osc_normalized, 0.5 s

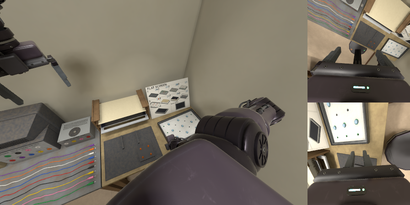R 238 -323 103, 36 -26 -90, -84 32 -43, 25. L 511 25 604, 0 0 -100, 0 -100 0, 110. Base. Head -43 47. Camera 112 -57 807, 50 -46 -73, -68 -73 0

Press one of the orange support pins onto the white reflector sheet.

[0.165, 0.373, -0.075, 0.200, 0.287, -0.001, 0.55, -0.004, -0.001, 0.002, 0.000, 0.000, 0.000, -1.00, 0.000, 0.000, 0.000, 0.000, 0.000]
